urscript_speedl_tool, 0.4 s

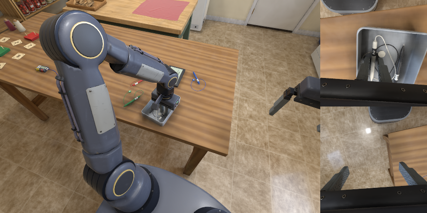R 380 361 218, 0 100 0, -89 0 45, 110. L 20 599 404, 0 100 0, -85 0 53, 17. Camera 624, 0 81 58, 100 0 0

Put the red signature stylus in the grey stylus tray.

speedl(in_tool([0.000, 0.000, 0.000, 0.00, 0.00, 0.00]), a=5) # right
rq_move(0) # right
speedl(in_tool([0.000, 0.003, -0.056, 0.00, 0.00, 0.00]), a=5) # left
rq_move(215) # left
